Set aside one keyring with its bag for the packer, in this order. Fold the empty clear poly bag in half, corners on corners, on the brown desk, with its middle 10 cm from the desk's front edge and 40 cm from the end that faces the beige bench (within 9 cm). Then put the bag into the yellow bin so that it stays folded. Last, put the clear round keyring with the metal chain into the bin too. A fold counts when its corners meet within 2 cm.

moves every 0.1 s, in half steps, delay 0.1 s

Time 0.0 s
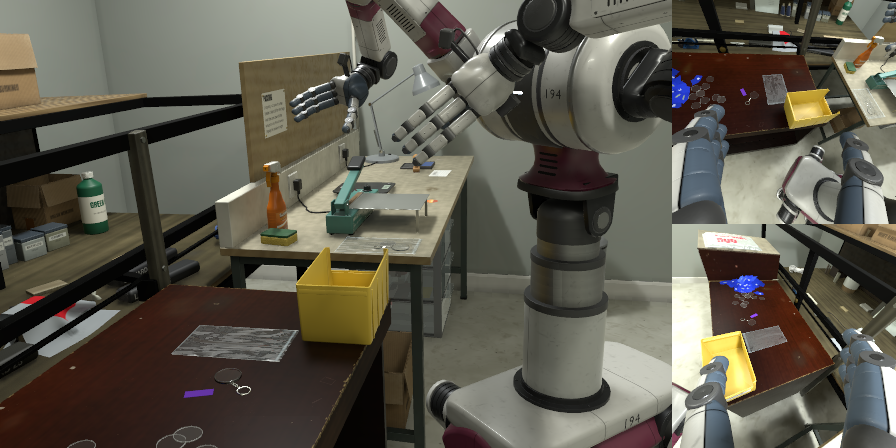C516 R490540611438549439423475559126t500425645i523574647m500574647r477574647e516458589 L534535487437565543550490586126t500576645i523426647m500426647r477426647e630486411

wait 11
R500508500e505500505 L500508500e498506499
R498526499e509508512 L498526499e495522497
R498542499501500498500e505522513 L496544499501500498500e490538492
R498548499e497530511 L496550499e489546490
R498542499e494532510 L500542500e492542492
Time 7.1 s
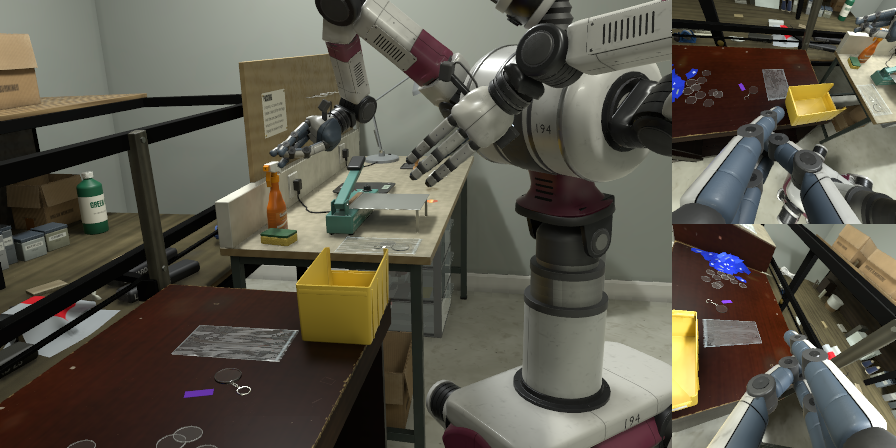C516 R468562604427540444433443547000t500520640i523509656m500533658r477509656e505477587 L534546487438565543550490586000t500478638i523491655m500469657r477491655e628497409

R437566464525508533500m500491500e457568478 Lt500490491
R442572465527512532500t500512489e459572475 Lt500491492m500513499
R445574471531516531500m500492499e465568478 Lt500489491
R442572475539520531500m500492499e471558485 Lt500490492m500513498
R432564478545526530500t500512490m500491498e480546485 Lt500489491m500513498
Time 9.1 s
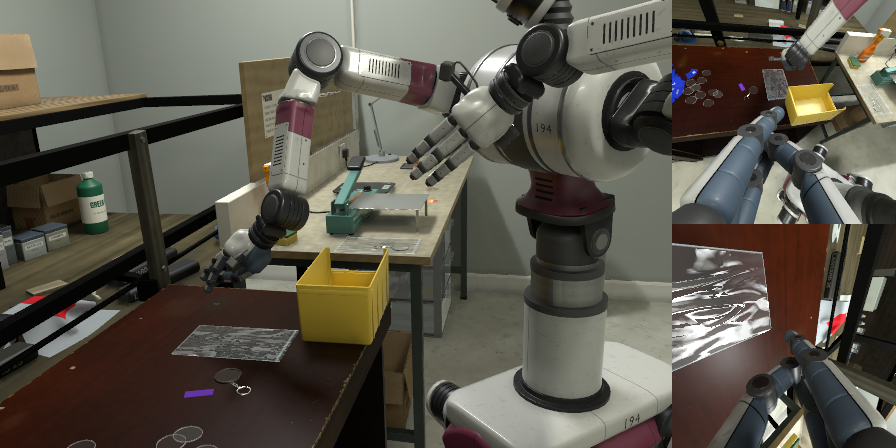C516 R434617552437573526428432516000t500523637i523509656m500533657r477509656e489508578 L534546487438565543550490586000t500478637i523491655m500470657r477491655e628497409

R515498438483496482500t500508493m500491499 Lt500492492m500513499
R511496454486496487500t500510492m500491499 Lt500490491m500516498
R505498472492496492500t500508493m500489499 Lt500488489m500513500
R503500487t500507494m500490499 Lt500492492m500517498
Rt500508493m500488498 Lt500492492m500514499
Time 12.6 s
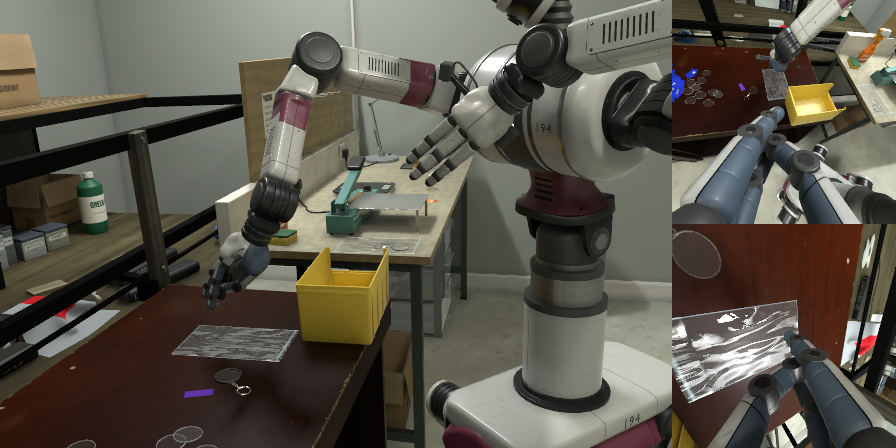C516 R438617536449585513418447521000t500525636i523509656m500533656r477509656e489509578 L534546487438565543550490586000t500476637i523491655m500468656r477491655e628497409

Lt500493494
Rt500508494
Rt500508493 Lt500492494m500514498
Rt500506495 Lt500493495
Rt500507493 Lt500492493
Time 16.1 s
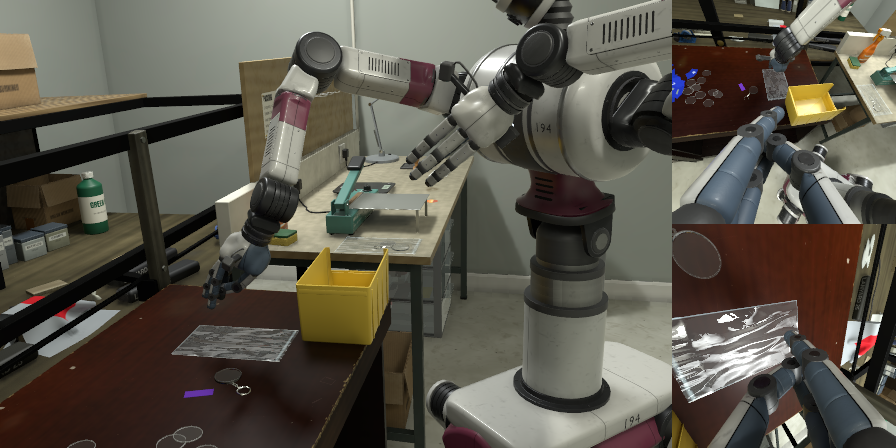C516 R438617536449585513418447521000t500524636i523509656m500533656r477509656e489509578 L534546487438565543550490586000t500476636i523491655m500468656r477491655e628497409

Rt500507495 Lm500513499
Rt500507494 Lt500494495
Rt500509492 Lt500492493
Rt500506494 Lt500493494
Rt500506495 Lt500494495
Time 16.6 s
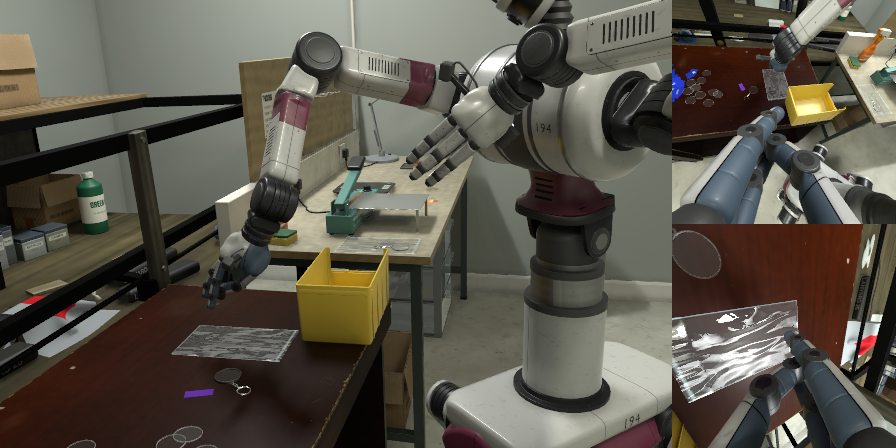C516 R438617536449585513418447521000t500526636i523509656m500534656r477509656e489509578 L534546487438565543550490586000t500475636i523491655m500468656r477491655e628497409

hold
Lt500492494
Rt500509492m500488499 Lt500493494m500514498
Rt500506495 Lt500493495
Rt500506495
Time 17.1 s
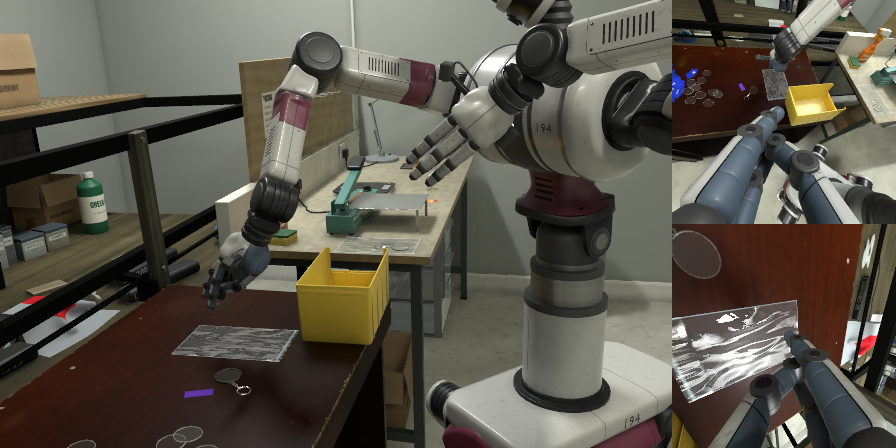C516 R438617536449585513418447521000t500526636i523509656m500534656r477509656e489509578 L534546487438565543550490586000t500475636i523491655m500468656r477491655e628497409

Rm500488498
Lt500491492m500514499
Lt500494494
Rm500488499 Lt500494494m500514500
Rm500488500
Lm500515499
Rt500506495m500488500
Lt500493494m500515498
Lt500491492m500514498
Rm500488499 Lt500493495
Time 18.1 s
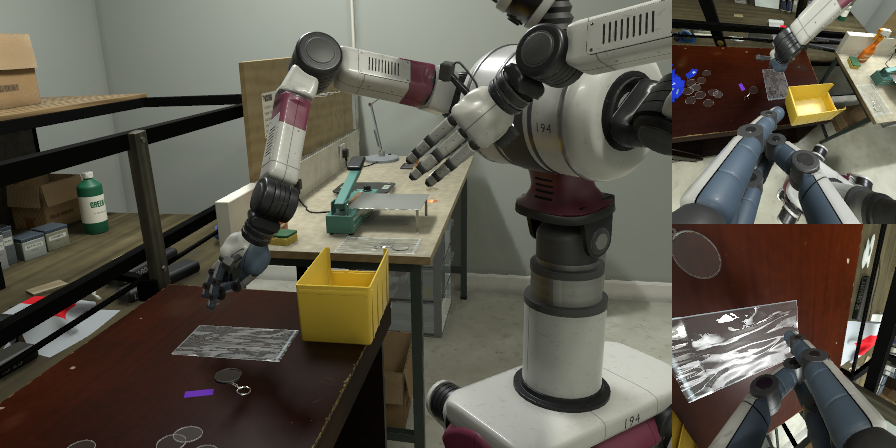C516 R438617536449585513418447521000t500526636i523509656m500534656r477509656e489509578 L534546487438565543550490586000t500475636i523491655m500468656r477491655e628497409

Rt500506495 Lt500491492
Lt500494494m500514499
Lt500494494
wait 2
Rt500506494
Rm500488500 Lt500493494
Lt500495496
Lt500493494
Rm500488499 Lt500493495m500514498
Lt500494496
Rt500506495 Lt500493495
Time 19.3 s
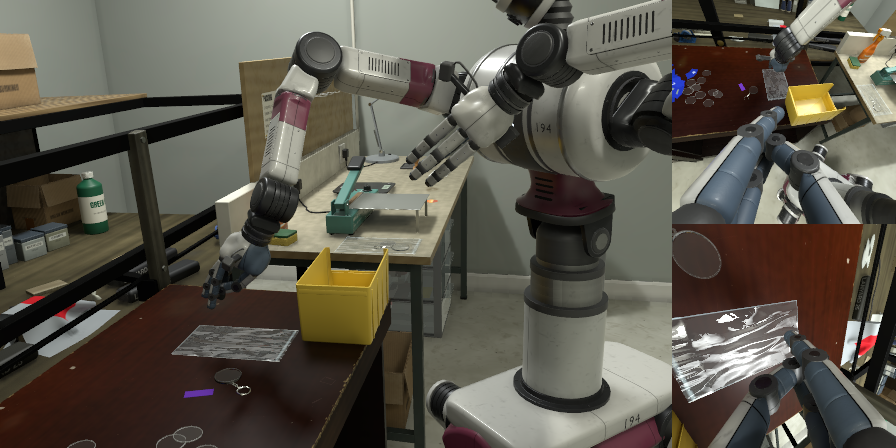C516 R438617536449585513418447521000t500525636i523509656m500534656r477509656e489509578 L534546487438565543550490586000t500475636i523491655m500467656r477491655e628497409

Lt500491492m500514499
R500502500m500489499 Lt500494494
R500518500 Lm500514500
R500538502
R499562504502498500500m500489498 Lm500515499
R499572502502496500500
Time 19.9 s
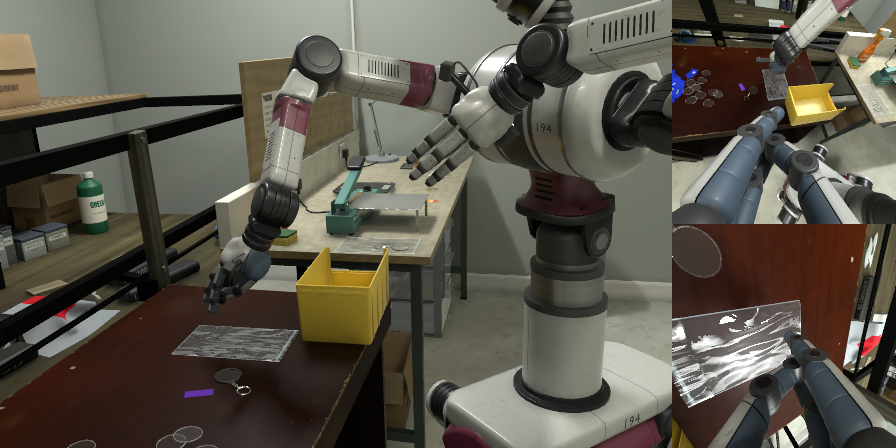C516 R438621536449585513418447521000t500525636i523509656m500533656r477509656e488512577 L534546487438565543550490586000t500475636i523491655m500466656r477491655e628497409

R499566502t500506495
R500552502502498500500m500488499
R500540502m500488500 Lt500493495m500514498
R500532502
R500528500t500505495m500488500 Lt500494495
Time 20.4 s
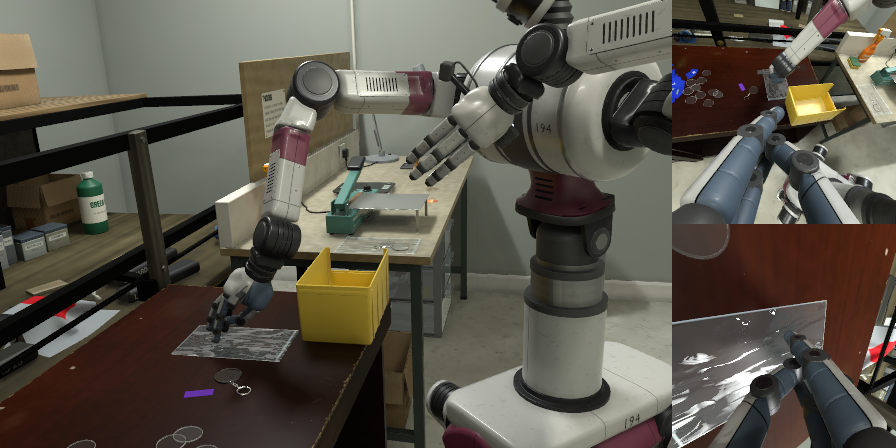C516 R438636537449585514417447518000t500526635i523509656m500534655r477509656e487523573 L534546487438565543550490586000t500475636i523491655m500467656r477491655e628497409

R500524500 Lt500494494m500514499
R502516500t500507495i500501500m500487500
Rt500509494m500485500 Lt500494494
Rt500510494i500497499r500497499
R499514502500500498500i500495499m500483499
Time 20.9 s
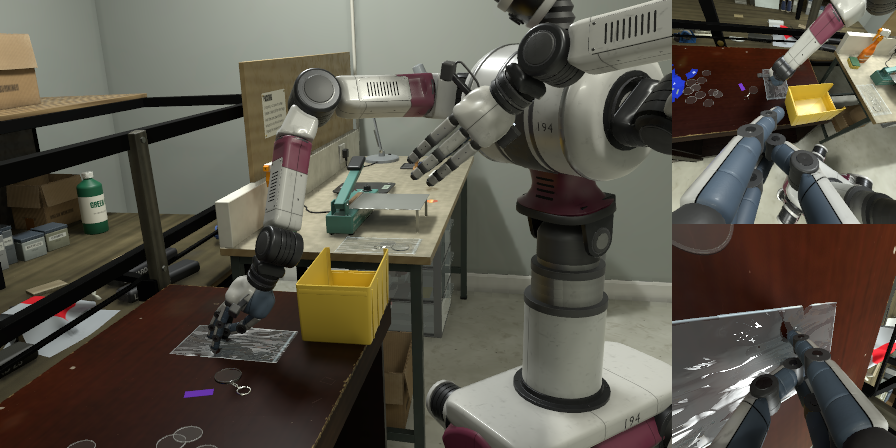C516 R438640537448584514418446518000t500526636i523513656m500534656r477512656e487526571 L534546487437565543550490586000t500475636i523491655m500467656r477491655e628497409

Rt500511493i500494499m500482499r500497499
Ri500493498m500481499r500496499
Ri500492498r500495499
Rt500510493m500479499r500494499 Lt500494495
Rt500510492i500492498 Lt500493495
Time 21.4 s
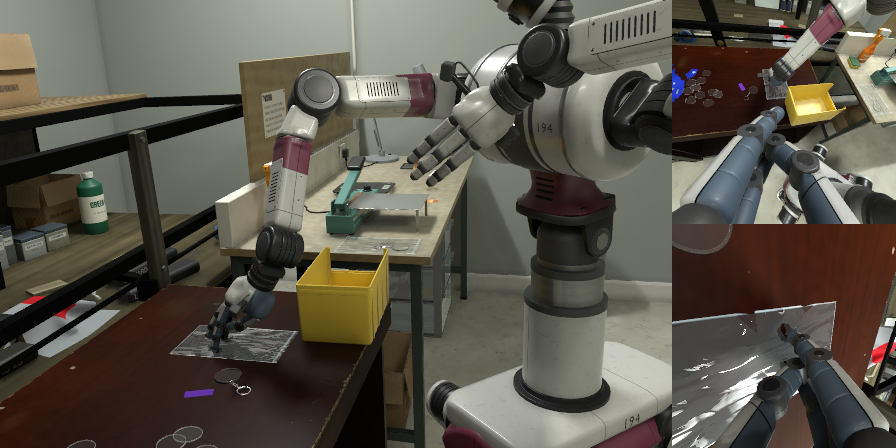C516 R438640537448584513418446518000t500528637i523513656m500537657r477512656e487526571 L534546487438565543550490586000t500475636i523491655m500467656r477491655e628497409

Rt500510492i500491498r500494498 Lt500495496m500514498
Rt500510492m500478500r500494498 Lt500493494
Rt500511492i500490498r500494498 Lt500495496
Rr500493498 Lt500495495m500514499
Rt500511492i500489497m500477500
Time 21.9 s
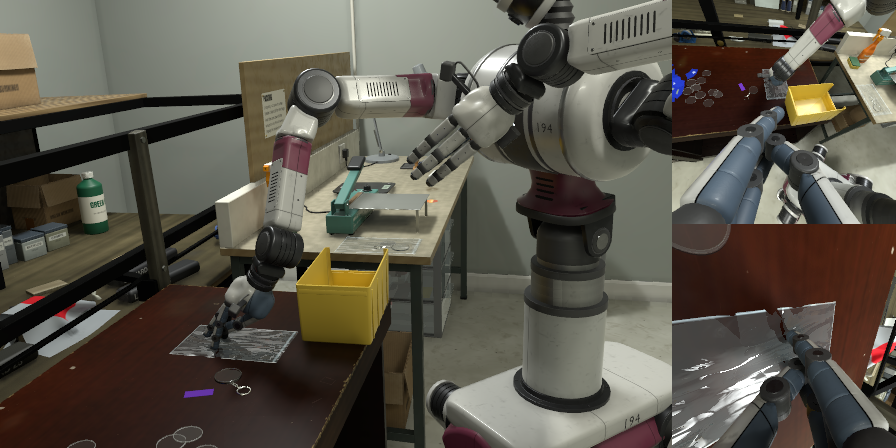C516 R437640537447584513418446518000t500528639i523512656m500541657r477511655e487526571 L534546487437565543550490586000t500475636i523491655m500467655r477491655e628497409

Rm500477500 Lm500514500
Rm500477500r500493499
Rt500510493i500489497m500477500r500493499
Rm500477500 Lm500518497
R502514501i500488497r500493498 Lm500514498
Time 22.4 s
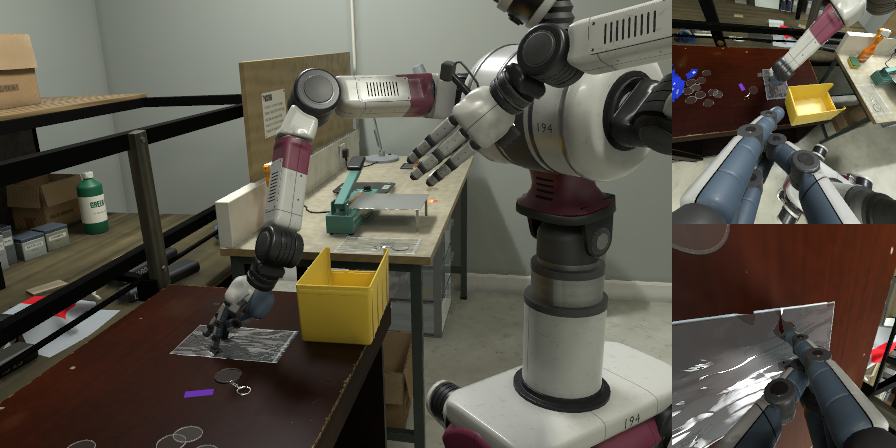C516 R437640537447584514418446518000t500527639i523511656m500542657r477510656e487526571 L534546487437565543550490586000t500476636i523491655m500467656r477491655e628497409

Rm500477500r500494498 Lt500492494
Lt500490491m500513499
Ri500488496m500477500r500493498 Lt500493494
Ri500487496 Lt500493494
Re494518516 Lt500495495
Rm500478500e490530534 Lt500493494
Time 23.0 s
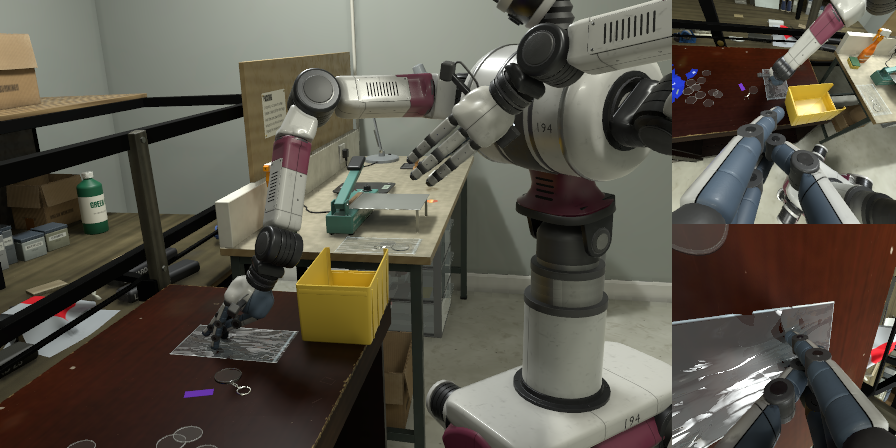C516 R437640537447584514418446518000t500527640i523510656m500542657r477509655e487526571 L534546487437565543550490586000t500475636i523491655m500467656r477491655e628497409

Re488536542
Ri500487496e490540544 Lt500494495
R504512501e494534534 L491498496499502504500
R504504499e497516519 L473490492497504511500t500493494m500514498
R503502497501502496500i500487496 L457484486495506520500t500491492
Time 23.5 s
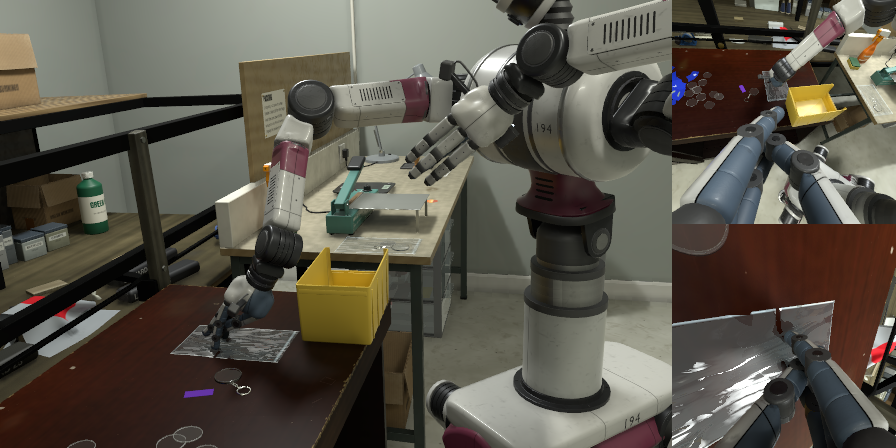C516 R437639537448584514418446518000t500526640i523509655m500542657r477508655e485533581 L533545487436564544551492586000t500475636i523491655m500467656r477491655e628497409

R500502494501512498500i500489497 L444478481493508529500t500493495
R498504486500520498500 L439474478490510534500t500493494
R499504480500528498500i500494498r500502501 L441474478488510534500t500495496m500514499
R501506479501530498500i500496499r500505501 L445478479488512534500t500495495
R509506477501526498500i500498500r500505501 L449480478486512533500m500514500
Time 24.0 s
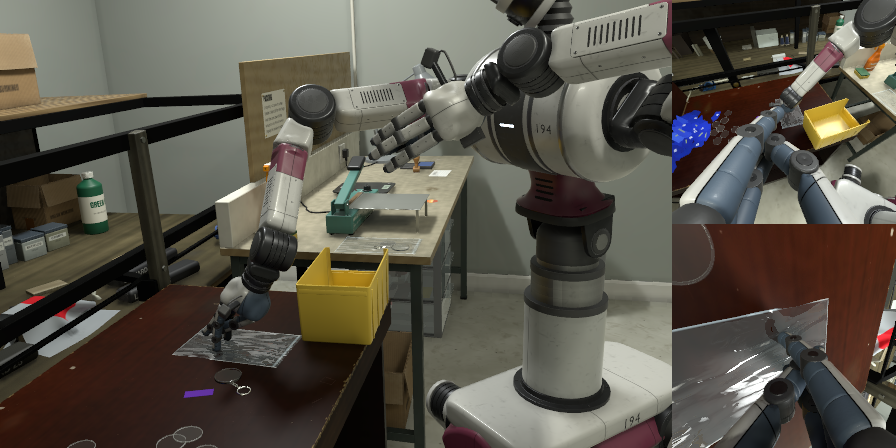C516 R437639534451585522422447532000t500526640i523502653m500542657r477505655e485535577 L518539482425549545557514581000t500474636i523491655m500467656r477491655e624498408

R525506475500516498500 L451482479483512531500
R544506470500508500500i500498499 L456484482483514531500t500495495
R561506464i500498499 L461488483483516529500m500518497
R567504462 L466492482483516529500t500494495m500515498
R566504460i500497499 L469496485480516528500m500513499
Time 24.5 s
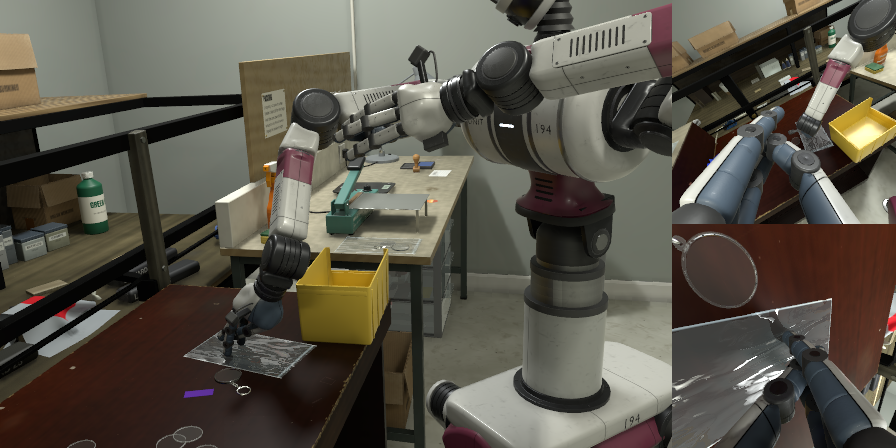C516 R447639526453584526426446540000t500526640i523508655m500542657r477509655e487537569 L506534478420534549560542568000t500476636i523491655m500468656r477491655e620500408

R567504462 L474500486480516526500t500492493
R569502462 L476500486479516524500
R569502462501498498500i500496499 L480506486479518524500t500494494
R566502467501494498500 L483512490477520522500e477476516
R559504473500490498500 L487516491476520520500t500494495e477482514
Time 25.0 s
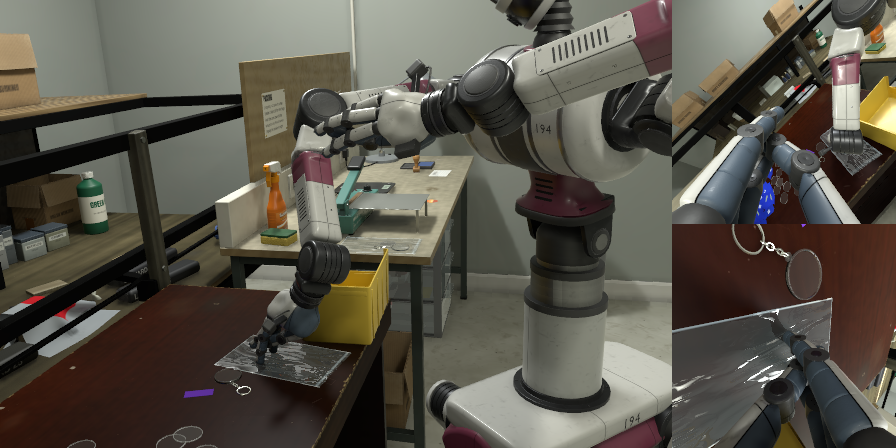C516 R464639517453584526425446539000t500526640i523509655m500542657r477509655e490536561 L500534475422525557556567548000t500475636i523491655m500467656r477491655e615494411

R553502480500488498500 L490520492476520519500t500492494e476486512
R550502485501484498500 L494526491476520519500m500514498e479494507
R548502486501482498500i500496499 L495528489475520517500t500494496e477496508
R545502489500482498500 L499532490475522515500
R533504494500486500500 L501536489474524513500t500493494
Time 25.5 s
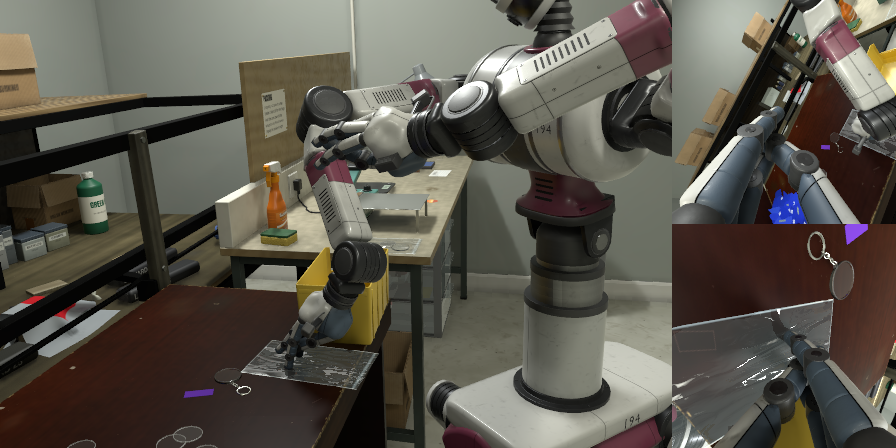C516 R477639512451585520420447529000t500526640i523509655m500542657r477509655e492535556 L499540472429526565550584521000t500475636i523491655m500468656r477491655e610491414

L505540488474524513500t500495495m500514499
R506494499 L507544488474524511500
R504476499501498498500 L511548485473524509500t500495495
R514464497499496502500i500499500 L513548484473524509500m500514500
R539468492493492512500i500502501e504480493 L516550482473526507500t500495494
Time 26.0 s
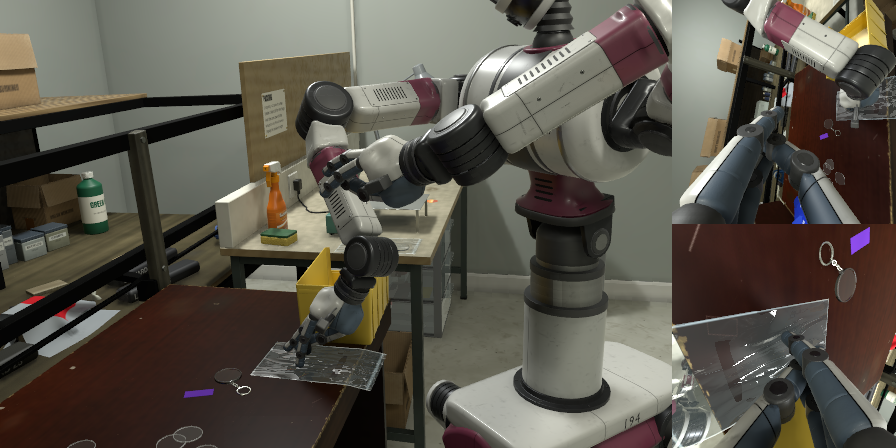C516 R481637511450585517419447525000t500526640i523506655m500542657r477509655e492532555 L500551469440535572543590492000t500475636i523491655m500467656r477491655e604491416

R563480486488488519500t500510493i500503501e514494474 L519554479474526504500
R574492481487484522500m500479499e524506457 L521558476474526503500t500494494m500517498
R579500480487484524500t500509493m500480499e531518445 L524558473473526501500t500493495m500514498
R582502481486484526500t500509494m500480498 L526556471473528501500t500492494m500516498
R580502482486484526500m500481498 L529558468475528498500t500493495m500512499
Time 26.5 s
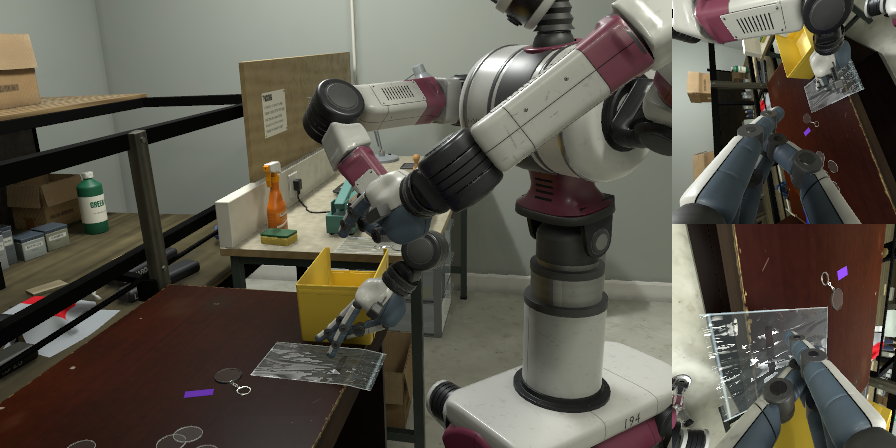C516 R498632506433574501427435521000t500526640i523509656m500541657r477509655e497531547 L507567463458552574532585459000t500476636i523491655m500469656r477491655e598491418

R578502482486484524500t500508495m500474496e544546446 L530558464474526496500t500491493e471498516
R570500484489486521500m500475496e541548457 L531558461474526494500m500513498
R553502489492490517500t500505496 L533556461474528494500t500494495
R533502492495494512500t500505495m500477498 L531550461478524493500t500492494m500518497
R515502494497496505500t500505494m500479499 L525538469482518494500t500494496m500514498
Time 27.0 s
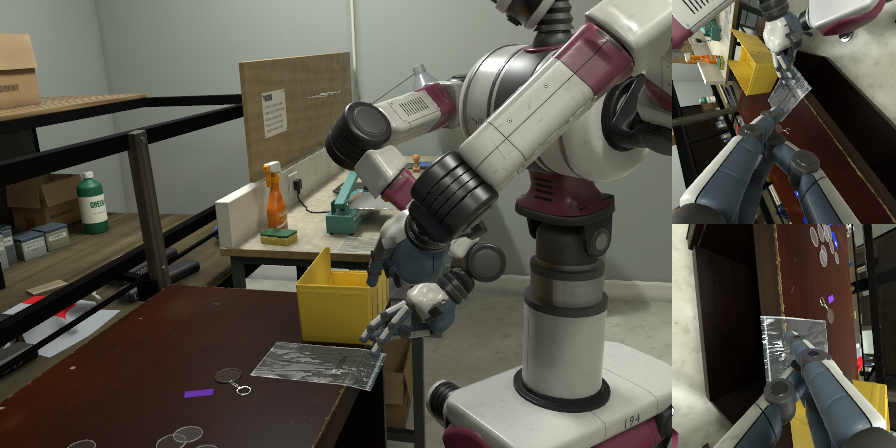C516 R515632502421560485438424521000t500528638i523509656m500536656r477509655e508541534 L516582453478569569521572434000t500475636i523491655m500468656r477491655e591492421

Rt500507492m500480499 L515524480489512497500t500494495m500513499
Rt500507492m500476498 L508510492495506497500t500493494
Rt500508490m500481499 L503504497t500494494
Rt500507491m500479498
Rm500483499
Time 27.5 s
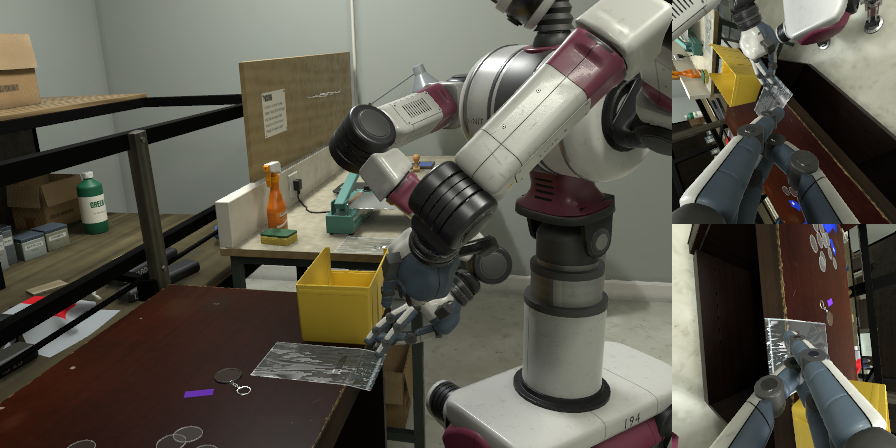C516 R516632502421559484439423520000t500526638i523509656m500534656r477509655e509542532 L519587449485574565517567428000t500474636i523491655m500467656r477491655e588492422

Rt500507492m500484500
Rt500507491m500482499
Rm500483499
Rm500486499
Rt500506494i500504500m500493499r500504501
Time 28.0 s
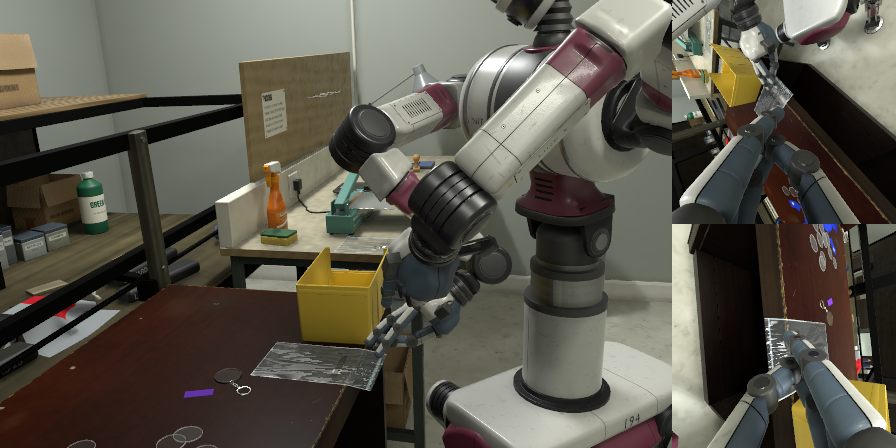C516 R516632502421559484439423520000t500523638i523509656m500532657r477509655e509542532 L519587449485574565517567428000t500475636i523491655m500467656r477491655e588492422

Rt500488507i500521502m500507500r500523502 Lt500494495
Rt500456517i500561494m500528496r500561494 Lt500493495
Rt500423514i500578481m500543490r500577482 Lt500495496m500514498
Rt500414502i500567475m500539489r500565476 Lt500493495
Rm500524492r500538480 Lt500495496
